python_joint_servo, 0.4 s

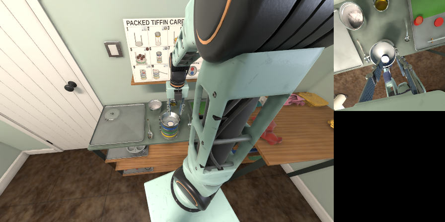R joints -22 3 -36 125 2 52 1, 370 -79 223, 0 -1 -100, -26 -97 1, 50. Torso joints 355. Base. Head -20 48. Camera -7 108 689, 63 -23 -74, -34 -94 0
arm.servo_j([-0.393, 0.051, -0.630, 2.181, 0.030, 0.916, 0.010])
arm.gripper.move(0.050)
torso.move(0.355)
base.move(0.000, 0.000, 0.000)
head.move(-0.349, 0.839)

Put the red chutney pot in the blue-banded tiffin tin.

arm.servo_j([-0.236, 0.263, -0.752, 2.044, 0.221, 0.911, -0.357])
arm.gripper.move(0.054)
